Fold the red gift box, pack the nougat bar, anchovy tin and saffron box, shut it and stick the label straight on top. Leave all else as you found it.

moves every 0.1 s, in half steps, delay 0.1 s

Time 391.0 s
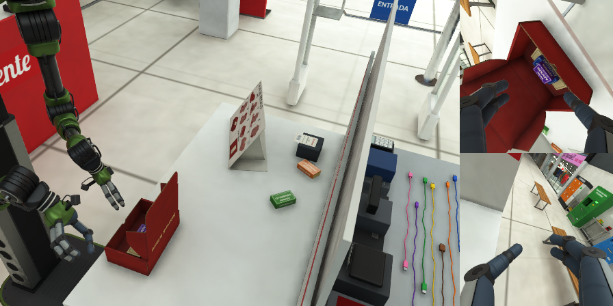C540 R416713402561541432463439430043t500469645i512530647m488529647e314727465 L414766495558569456481564574083t500551645i512450646m488451647e341727580

R518630558503444528500 L553380454423430487500t500501500i500500501m500499500
R511634565504440526500 L550372459415428492500t500501500m500499500
R505632574508438523500 L539384469420434498500i500499500m500499500
R498630582509436519500 L527408481433446502500
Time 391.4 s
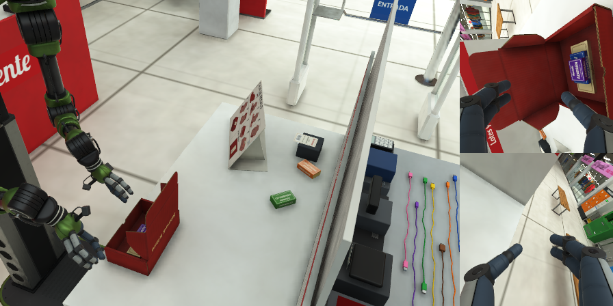C540 R419734411571552453495437423043t500469645i512530647m488529647e312727467 L422747488578547458465588533082t500550645i512451647m488451647e343728577

R491626589513436514500 L515440491456464502500
R484620594516436511500
R475614600519438507500 L502488500
R468608605523438502500
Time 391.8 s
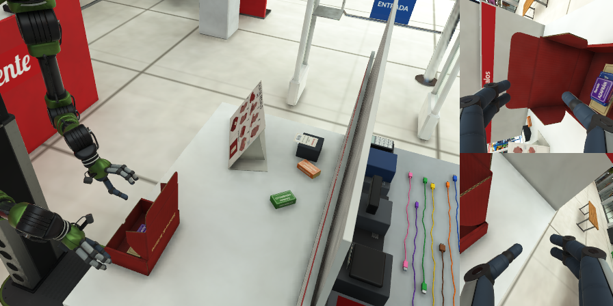C540 R418754425578560483527443422043t500469645i512530647m488529647e309728469 L425738486585538464461592503082t500550645i512451646m488451647e344728576

R458600611528438497500
R453588612529440493500
R452570600529448491500
R458554583525458492500
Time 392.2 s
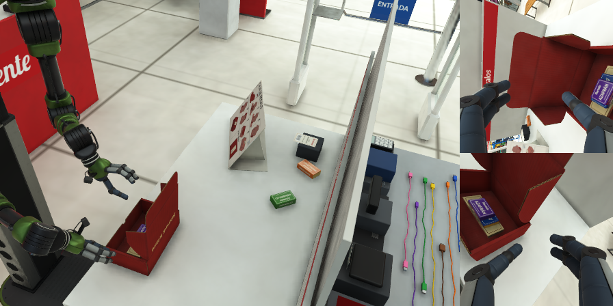C540 R412770443579559518552453428043t500469645i512530647m488529647e306728470 L426738486585537464461592503082t500550645i512451646m488451647e344728576

R471532554517474493500
hold
R492504512
R497500505
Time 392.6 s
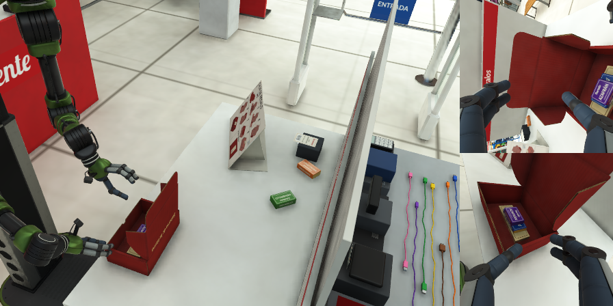C540 R408775452577554534560458432043t500469645i512530647m488529647e306728471 L426738486585537464461592503082t500550645i512451646m488451647e344728576

hold
hold
R500524512 L523492490505500495500
R501548520 L547488480509500492500
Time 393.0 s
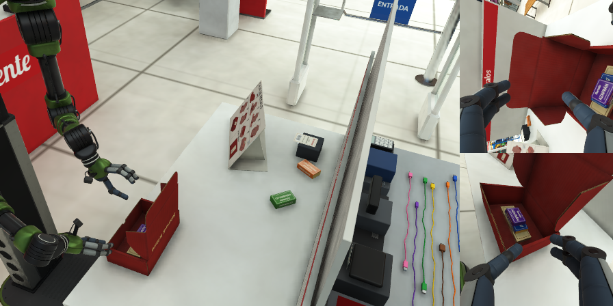C540 R408776452577554535560458432043t500469645i512530647m488529647e306728471 L426738486585537464461592503082t500550645i512451646m488451647e344728576

R501562520 L568482470512500490500
R500556512 L575482467512498490500
R499538504 L575486467512498490500
L574492469508498490500
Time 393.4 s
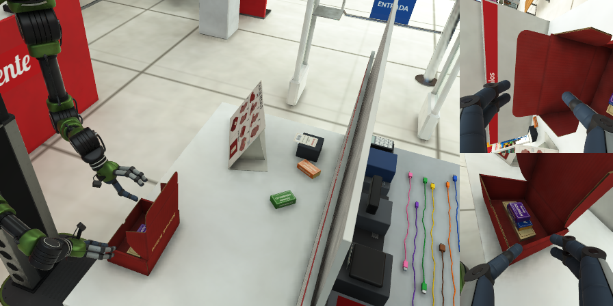C540 R408784455577553535560458432042t500471645i512530647m488529647e306728471 L438735481588535467466594509082t500550645i512451646m488451647e350727566

L572502471
Rt500497501 L572510473501500494500
Rt500495501 L569516474499500494500
Rt500494502 L559522478499500492500
